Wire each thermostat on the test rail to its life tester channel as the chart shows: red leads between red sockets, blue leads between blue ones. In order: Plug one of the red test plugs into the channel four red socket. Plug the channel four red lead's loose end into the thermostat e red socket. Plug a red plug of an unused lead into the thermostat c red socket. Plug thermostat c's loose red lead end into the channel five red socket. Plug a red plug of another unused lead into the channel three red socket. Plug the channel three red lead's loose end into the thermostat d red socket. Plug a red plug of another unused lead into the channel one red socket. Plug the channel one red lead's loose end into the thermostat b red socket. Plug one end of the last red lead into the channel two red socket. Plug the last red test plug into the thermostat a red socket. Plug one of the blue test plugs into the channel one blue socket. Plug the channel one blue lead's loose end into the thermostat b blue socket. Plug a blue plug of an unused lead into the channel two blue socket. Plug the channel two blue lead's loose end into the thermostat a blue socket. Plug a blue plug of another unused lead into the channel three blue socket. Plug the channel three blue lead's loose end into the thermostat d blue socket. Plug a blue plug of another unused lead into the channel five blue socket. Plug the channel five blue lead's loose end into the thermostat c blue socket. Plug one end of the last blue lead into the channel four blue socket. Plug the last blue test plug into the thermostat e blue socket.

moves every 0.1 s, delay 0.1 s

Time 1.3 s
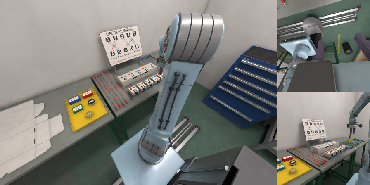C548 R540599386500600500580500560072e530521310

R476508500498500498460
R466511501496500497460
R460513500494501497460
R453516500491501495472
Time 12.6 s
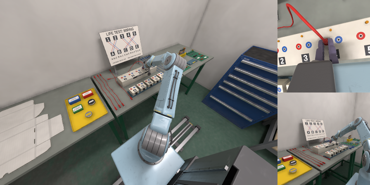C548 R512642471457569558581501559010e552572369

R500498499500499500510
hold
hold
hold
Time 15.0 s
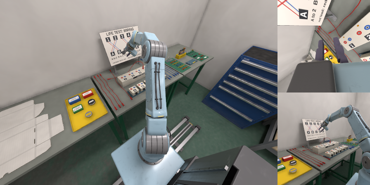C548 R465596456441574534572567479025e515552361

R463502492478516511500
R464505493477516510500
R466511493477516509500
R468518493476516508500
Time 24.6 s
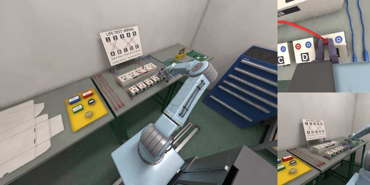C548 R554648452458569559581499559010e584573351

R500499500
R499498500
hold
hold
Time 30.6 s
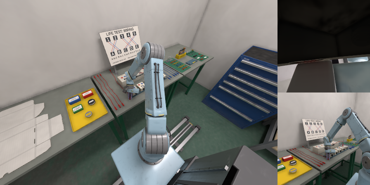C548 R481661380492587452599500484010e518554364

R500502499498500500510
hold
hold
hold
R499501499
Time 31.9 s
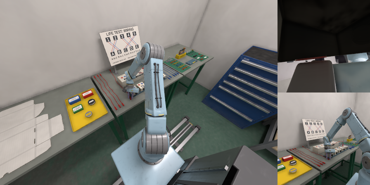C548 R480661380493587451599499484021e518555364

hold
hold
R499503502
R498503503499499501500
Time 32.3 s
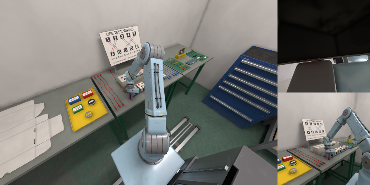C548 R481661380492587452599500484011e518555364

hold
hold
hold
R499490501
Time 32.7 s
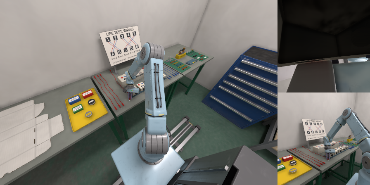C548 R481661381492587452599500484010e518555364

R499476499
R497465491
R494460481
R491459471
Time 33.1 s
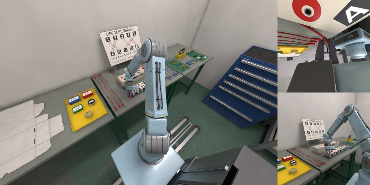C548 R479648376492587451599500484010e518546355

R489459462e500468462
R487459458e500469458
R487460458
R488460459501500500500
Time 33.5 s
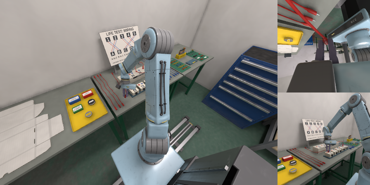C548 R474629359492587451599500484010e517532336

R492461466504499501500
R506469490511497501500
R520481517517495501500
R526494534522492502500
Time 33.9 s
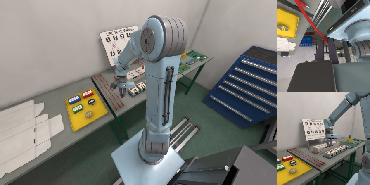C548 R476616354493593465599504489010e518523316

R526503540525490502500
R524506540527488501500
R522505539527487501500
R520504536526487502500
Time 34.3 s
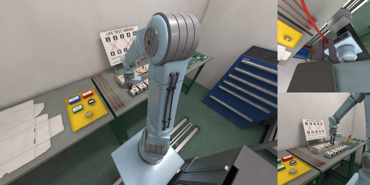C548 R487618371493600501599507509010e519521310

R520504537526486503500
R521504537526485504500
R519504535524485504500
R515503528519488504500
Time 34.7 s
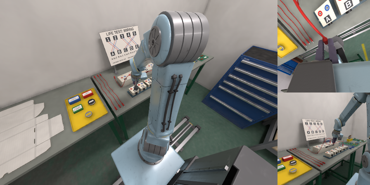C548 R495619387484592535594504533010e523521309

R512502521514492504500
R511502518511493504500
R510502518511493504500
R511501520511493505500
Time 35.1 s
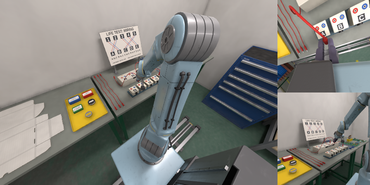C548 R500620395474583549589502545010e533523314

R512501522512494507500
R514502525513494508500
R515502527513493508500
R518502531514494509500
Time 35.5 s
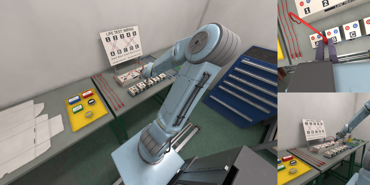C548 R506621406460570560584502554010e559533322

R522504535514496510500e566548522
R524509538513497510500e560554523
R521517535511498508500e548555523
R518525528508499506500e535550521
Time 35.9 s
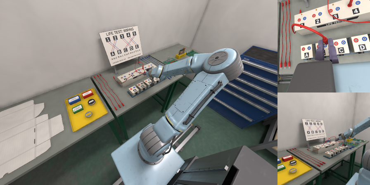C548 R516625421449551569581502559010e584555332

R510530516e520537519
R502528505e509523515
R500522500
R500515499
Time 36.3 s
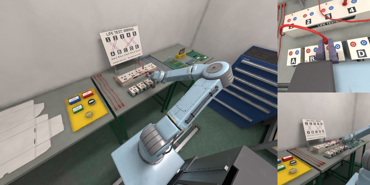C548 R519637426447547570580502559010e590568338

hold
hold
R500500500
hold
hold
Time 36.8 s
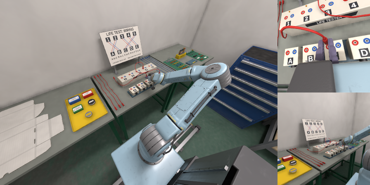C548 R519639426447548570580502559010e591569339

R501507500
R501513500501500500500
R501513501
R500511500
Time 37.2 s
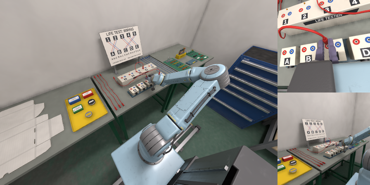C548 R519643426447547571580501559010e592572341

R500509500
R500507500
R500507500
R500508500
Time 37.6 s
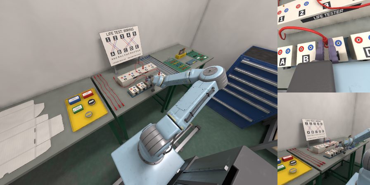C548 R519645426447546571580501559010e593575342

R500509500
hold
hold
hold
R500502500
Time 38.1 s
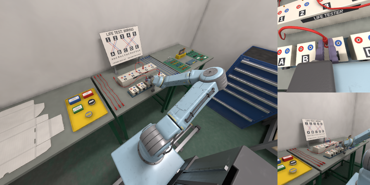C548 R519645426447545572580500559010e593576342

R500497500496500499500
R499495501495500496500
R499496501494500495500
R499499501492501494500
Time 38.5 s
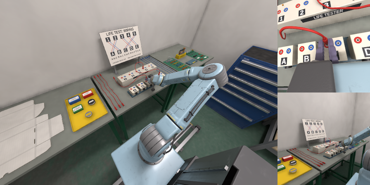C548 R519644426449553568581501559010e588568342

R500501500492500494500
R500503500
R501506500499500499500
R500508500
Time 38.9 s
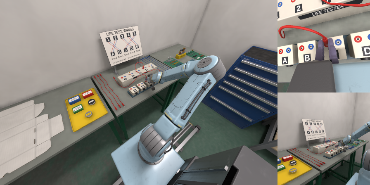C548 R519645426452560564581501559010e582563344

R499507500
R500506500
hold
hold
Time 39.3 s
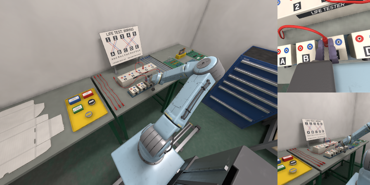C548 R519646426452559565581500559010e582564345

R500507500
R500510500
R500512500
R500514500
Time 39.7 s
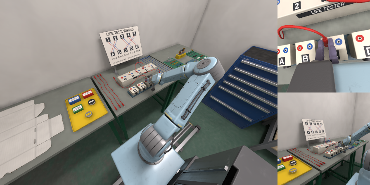C548 R519647426452558566581500559011e583565345

hold
R500509501
R500505501
R500502501
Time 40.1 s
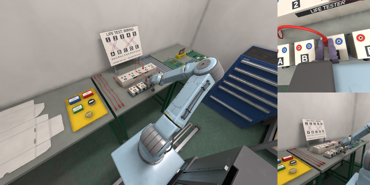C548 R519648426452559565581500559010e583565345

R500501501
hold
hold
R500502500502500502500
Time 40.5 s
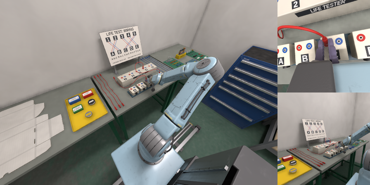C548 R519648426452559565581501559010e583565345

R501502500505500504500
R501502499506500505500
R501503500506500504500
R501505500
